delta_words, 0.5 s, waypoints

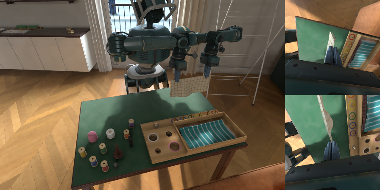R 180 473 760, 2 100 -7, 23 -7 -97, 2. L 357 474 802, 2 100 -7, 23 -7 -97, 2. Base. Camera 666, -2 61 80, 100 3 0

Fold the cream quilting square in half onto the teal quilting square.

R right 12 up 3 near 74 tipnear 6 tipright 1 open 2 L right 12 up 4 near 73 tipnear 6 tipright 1 open 1 B500500500
